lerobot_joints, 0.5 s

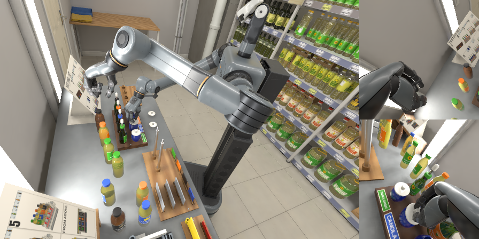R joints 42 19 -55 89 47 -59 -1, 544 103 109, -3 0 -100, 43 90 -1, 4, tips 17 35 123, 25 59 125, 6 53 124, -14 43 56. L joints 53 106 -39 118 87 -65 42, 559 378 454, 1 0 -100, -100 -9 -1, 18, tips 17 -30 123, 25 -64 125, 6 -64 124, -13 -40 66. Torso joints 768. Base. Camera 281 859 815, 0 -77 -64, -98 -14 17
{"right_j1.pos": 42.3, "right_j2.pos": 18.8, "right_j3.pos": -55.5, "right_j4.pos": 88.8, "right_j5.pos": 47.3, "right_j6.pos": -59.0, "right_j7.pos": -1.1, "right_grip.pos": 4, "right_thumb_x.pos": 16.9, "right_thumb_y.pos": 35.4, "right_thumb_z.pos": 123.2, "right_index_x.pos": 24.6, "right_index_y.pos": 58.8, "right_index_z.pos": 124.7, "right_middle_x.pos": 5.6, "right_middle_y.pos": 52.8, "right_middle_z.pos": 123.6, "right_ring_x.pos": -13.6, "right_ring_y.pos": 43.0, "right_ring_z.pos": 56.5, "left_j1.pos": 53.0, "left_j2.pos": 105.7, "left_j3.pos": -38.6, "left_j4.pos": 118.5, "left_j5.pos": 86.7, "left_j6.pos": -64.9, "left_j7.pos": 42.1, "left_grip.pos": 18, "left_thumb_x.pos": 16.8, "left_thumb_y.pos": -29.7, "left_thumb_z.pos": 123.3, "left_index_x.pos": 25.1, "left_index_y.pos": -64.1, "left_index_z.pos": 124.6, "left_middle_x.pos": 5.6, "left_middle_y.pos": -63.7, "left_middle_z.pos": 124.3, "left_ring_x.pos": -13.1, "left_ring_y.pos": -40.1, "left_ring_z.pos": 66.2, "t1.pos": 767.7, "forward.pos": 0.0, "left.pos": 0.0, "turn_left.pos": 0.0}

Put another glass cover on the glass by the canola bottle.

{"right_j1.pos": 42.0, "right_j2.pos": 18.2, "right_j3.pos": -55.9, "right_j4.pos": 87.2, "right_j5.pos": 47.2, "right_j6.pos": -57.8, "right_j7.pos": -1.9, "right_grip.pos": 0, "right_thumb_x.pos": 18.0, "right_thumb_y.pos": 45.3, "right_thumb_z.pos": 120.3, "right_index_x.pos": 23.6, "right_index_y.pos": 51.7, "right_index_z.pos": 122.7, "right_middle_x.pos": 5.6, "right_middle_y.pos": 51.0, "right_middle_z.pos": 122.6, "right_ring_x.pos": -13.5, "right_ring_y.pos": 43.1, "right_ring_z.pos": 56.5, "left_j1.pos": 53.0, "left_j2.pos": 105.7, "left_j3.pos": -38.6, "left_j4.pos": 118.5, "left_j5.pos": 86.7, "left_j6.pos": -64.8, "left_j7.pos": 42.1, "left_grip.pos": 18, "left_thumb_x.pos": 16.8, "left_thumb_y.pos": -29.8, "left_thumb_z.pos": 123.3, "left_index_x.pos": 24.6, "left_index_y.pos": -63.5, "left_index_z.pos": 124.5, "left_middle_x.pos": 5.6, "left_middle_y.pos": -63.6, "left_middle_z.pos": 124.3, "left_ring_x.pos": -13.3, "left_ring_y.pos": -39.9, "left_ring_z.pos": 66.0, "t1.pos": 767.8, "forward.pos": 0.0, "left.pos": 0.0, "turn_left.pos": 0.0}
